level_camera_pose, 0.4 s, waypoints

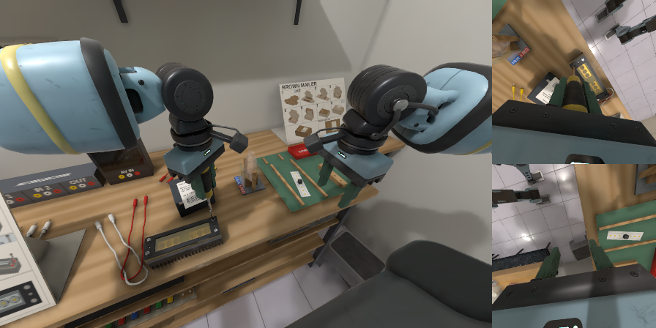R 196 281 247, 0 100 0, -35 0 94, 55. L -91 278 255, 1 100 0, -46 0 -89, 29. Base. Head -21 39. Camera 472, 0 63 78, 100 0 0
R549570312500600500465500594055 L477570314501600500454500411029 B500500500 E500500

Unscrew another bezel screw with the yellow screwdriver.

R549570312500600499465501593055 L477569314500600500479500402000 B500500499 E500499
